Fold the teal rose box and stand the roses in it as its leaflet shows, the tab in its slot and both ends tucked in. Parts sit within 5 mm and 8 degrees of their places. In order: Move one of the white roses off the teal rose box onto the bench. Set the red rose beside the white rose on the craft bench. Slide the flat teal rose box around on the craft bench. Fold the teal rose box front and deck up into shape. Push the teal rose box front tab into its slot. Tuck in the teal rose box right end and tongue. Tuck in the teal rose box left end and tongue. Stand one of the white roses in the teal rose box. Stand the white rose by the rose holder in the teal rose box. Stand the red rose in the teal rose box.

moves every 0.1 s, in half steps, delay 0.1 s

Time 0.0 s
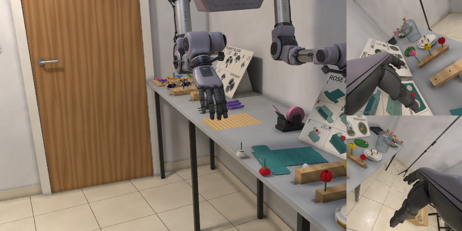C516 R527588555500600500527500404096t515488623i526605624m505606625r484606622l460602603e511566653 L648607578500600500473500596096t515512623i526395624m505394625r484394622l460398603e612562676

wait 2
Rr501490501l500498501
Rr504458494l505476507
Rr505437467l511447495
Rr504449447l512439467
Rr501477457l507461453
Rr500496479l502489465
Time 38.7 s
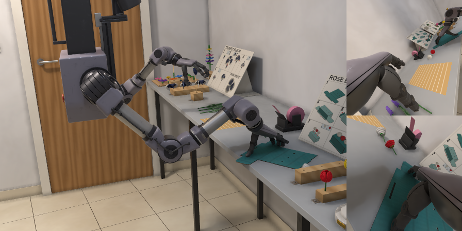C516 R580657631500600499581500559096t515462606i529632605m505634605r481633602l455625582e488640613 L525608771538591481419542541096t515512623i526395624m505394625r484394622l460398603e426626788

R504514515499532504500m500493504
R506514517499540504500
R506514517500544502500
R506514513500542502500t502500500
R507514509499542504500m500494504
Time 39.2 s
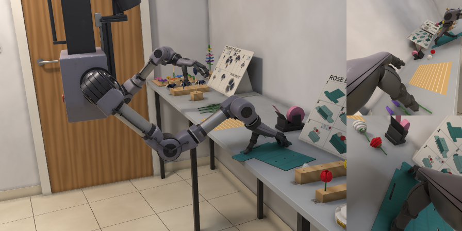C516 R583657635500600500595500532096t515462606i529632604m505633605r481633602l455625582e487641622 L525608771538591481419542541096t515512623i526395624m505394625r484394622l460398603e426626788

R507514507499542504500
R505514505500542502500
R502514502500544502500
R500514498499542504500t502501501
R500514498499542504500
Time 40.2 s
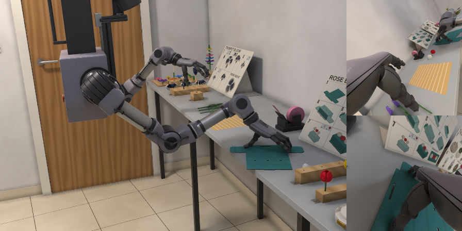C516 R585657634500600500591500458096t516462606i529632604m505633605r481633602l455625582e487637635 L525608771538591481419542541096t515512623i526395624m505394625r484394622l460398603e426626788

R488514486501542504500
R488514486502542502500
R488514484502544502500
R486514484501544504500t501501501
R486514484501542504500
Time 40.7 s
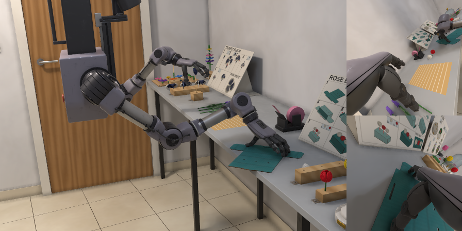C516 R584657630501600501572500430096t516462606i529632604m505633605r481633602l455625582e489634637 L525608771538591481419542541096t515512623i526395624m505394625r484394622l460398603e426626788

R486514482501542504500
R486514482502542502500
R486514482502542502500
R486514480501542504500m500495503
R488514480501544504500t501501501
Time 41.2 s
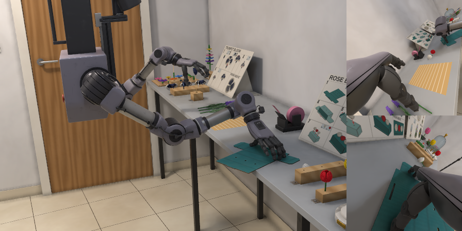C516 R582657625500600500539500408096t515462606i529632604m505633605r481633602l455625582e493630637 L525608771538591481419542541096t515512623i526395624m505394625r484394622l460398603e426626788

R488514480504544502500
R489514478504542502500t501501501
R487514478502542502500
R486514480502540502500
R490514487504526502500
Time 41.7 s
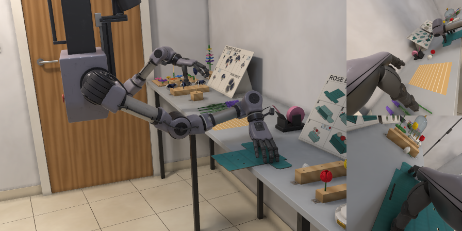C516 R581657621501600500508500400096t515462606i529632604m505633605r481633602l455625582e498623636 L525608771538591481419542541096t515512623i526395624m505394625r484394622l460398603e426626788

hold
Rm500496504
hold
R494508499t501501501i500498502r500499502l500498503
R494480499t500504502i499495505m500495505r501495505l501495506
R494450499504500501500t500507505i499492508m500492508r501492508l502493509
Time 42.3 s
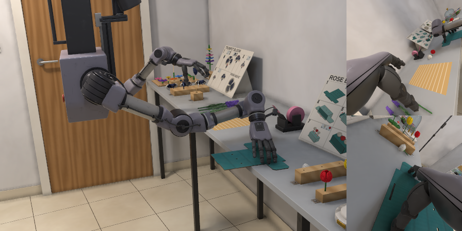C516 R580656620500600500504500400096t515462607i529631605m505633606r481632603l455624583e499622636 L525608771538591481419542541096t515512623i526395624m505394625r484394622l460398603e426626788

R496442498510488499500t499508508i499490509m500491508r501490509l502492509
R497460496516476502500t500511508i499489509m500489508r501489509l502491509
R493476495518468504500t500512507i499489508m500489508r501489508l502490509
R490484497518466502500t500511506i499489508m500489508r501489507l502490508
R490486499516466500500i499491506m500489507r501494504l501495504
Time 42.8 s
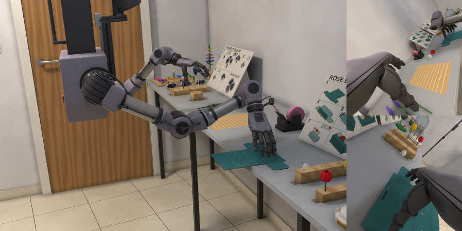C516 R578645620497599513525513404096t515479618i527615620m505615621r483615617l459609599e498625633 L525608771538591481419542541096t515512623i526395624m505394625r484394622l460398603e426626788

R490486501514464500500m500494503r501494503l501495503
R488488500512464500500t500502500i499495502m500496501r500495503l501497502
R486488500512464498500t500502500
R484490500513464496500t500503501r500498501
R484488500511464493500t500506501i500496501m500499500
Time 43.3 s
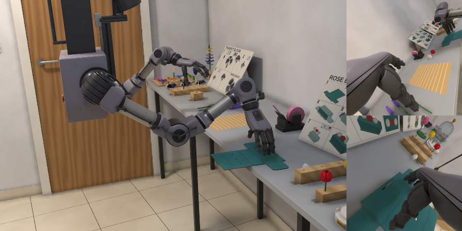C516 R575642620493597523555523420096t515485621i526607624m505608624r484608621l460604602e495631628 L525608771538591481419542541096t515512623i526395624m505394625r484394622l460398603e426626788

R482490502509464493500t500517504i499491503m500496501
R479492503507464491500t500500501i500501500m500500501
R477494503507464489500
R475496503507464489500m500502500
R475498505506466489500
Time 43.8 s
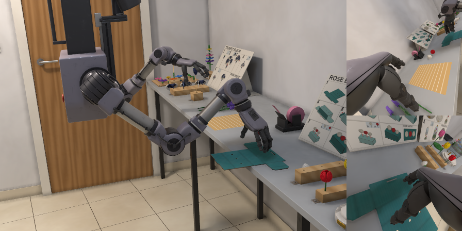C516 R569640621493596527581521445096t515487623i526607624m505607625r484608621l460604602e489639621 L525608771538591481419542541096t515512623i526395624m505394625r484394622l460398603e426626788

R475498505504466488500
R473500507504466486500
R471500508504466484500 L504502497
R469500508502466484500 L524514471507508505500
R466500510500466484500 L545526445513516510500
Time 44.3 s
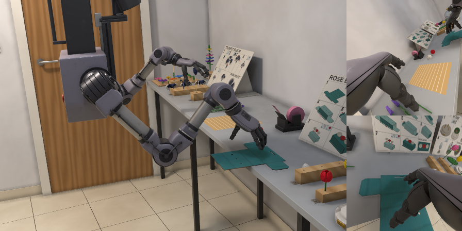C516 R562640623497596527595512471096t515486623i526607624m505608625r484608621l460604602e481647614 L526609771537591481419542542096t515512623i526395624m505394625r484394622l460398603e431629784

R467500508500466482500 L560532429517520512500
R465500508503468480500 L558532427519522512500
R460504513503468480500 L556534427519522512500
R458506515501468480500 L556534427519522512500
R458508517501468480500 L558532427519520512500
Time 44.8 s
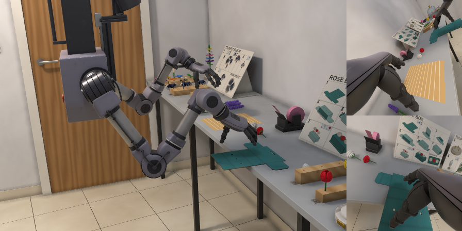C516 R553640626505596527600494501096t515486623i526607624m505608625r484608621l460604602e468654606 L540618753524596489426526562096t515512623i526395624m505394625r484394622l460398603e461633753

R456508516501468478500 L556532429517520512500
R453512518501468476500 L556534427517522512500
R451514518499470476500 L554534428519520512500
R451514520501472476500 L556532429519520511500
R449516520501472476500 L555532431519520511500
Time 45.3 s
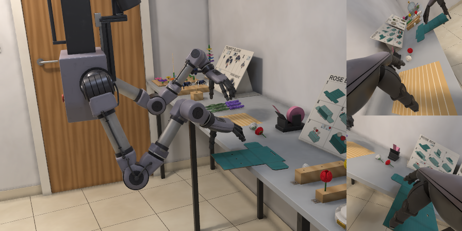C516 R541642631518594529592473529096t515486623i526607624m505608625r484608621l460604602e451659595 L554627734511599501437507578096t515512623i526395624m505394625r484394622l460398603e476624728

R447518521501472476500 L558534429517520510500
R449520522501474474500 L555534431517520510500
R450526526501474474500 L555532433517520510500
R452532526501474474500 L553530436517518510500
R452540526503476474500 L533520460511512506500
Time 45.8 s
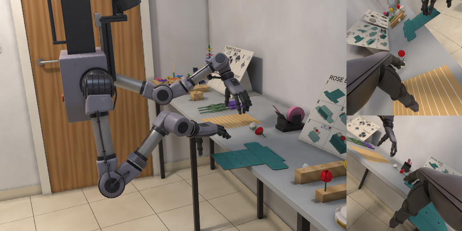C516 R528647637532588535573454550096t515486623i526607624m505608625r484608621l460604602e428661588 L568635716501599515454488588096t515512623i526395624m505394625r484394622l460398603e486604715

R452546526504476472500 L514508484
R465534520502484482500
R485514508501494494500
hold
hold
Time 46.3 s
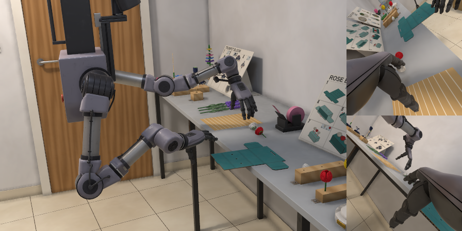C516 R520654642540582541557443559096t515486623i526607624m505608625r484608621l460604602e416659587 L571637712501598518457484589096t515512623i526395624m505394625r484394622l460398603e486601714

hold
hold
hold
R500502502 L500500500
hold
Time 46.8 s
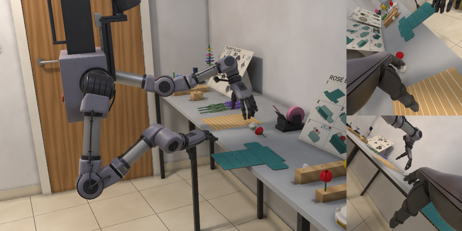C516 R520654642540582541557443559096t515486623i526607624m505608625r484608621l460604602e416659587 L571637712501598518457484589096t515512623i526395624m505394625r484394622l460398603e486601714

hold
hold
L500500500
B499497496
B497490483
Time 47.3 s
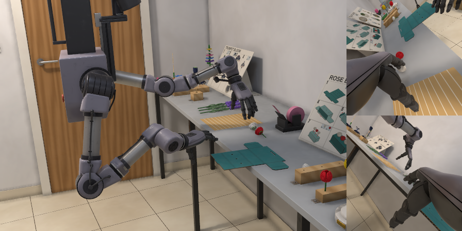C516 R520654642540582541557443559096t515486623i526607624m505608625r484608621l460604602e416659587 L571637712501598518457484589096t515512623i526395624m505394625r484394622l460398603e487602714

B494480465
B491472450
B490469445
B492473451
B494481466
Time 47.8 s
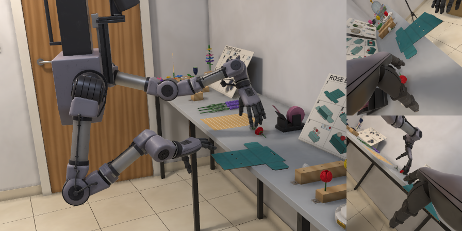C516 R513654608546582533566443549096t515486623i526607624m505608625r484608621l460604602e401659573 L575637668504598517473484595096t515512623i526395624m505394625r484394622l460398603e492601686

B497492485
hold
hold
hold
hold
